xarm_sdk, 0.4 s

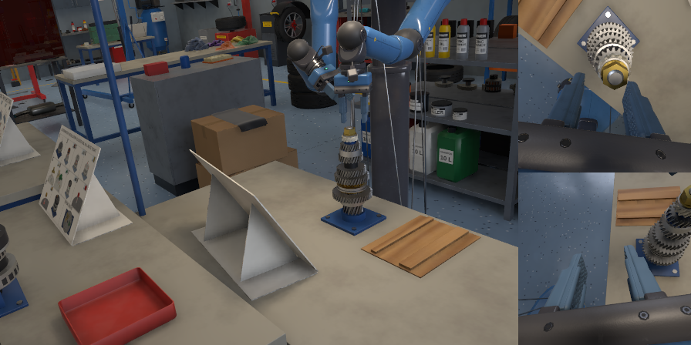R 488 -76 335, 29 71 -64, 92 -38 0, 45. L 661 -21 319, 6 0 -100, -2 -100 -1, 46. Base. Camera 1940 200 695, -86 -35 -37, -34 94 -11
right.set_servo_cartesian([488.2, -76.1, 334.6, -179.9, -50.0, 67.3])
right.set_gripper_position(411)
left.set_servo_cartesian([660.9, -20.5, 318.7, -179.7, -3.3, -1.3])
left.set_gripper_position(418)
base.move(0.0, 0.0, 0.0)

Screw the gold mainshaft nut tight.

right.set_servo_cartesian([487.9, -75.7, 334.8, -180.1, -50.0, 67.4])
left.set_servo_cartesian([621.4, 33.5, 326.8, -179.6, -16.3, -1.4])
base.move(-0.2, 0.0, 0.0)
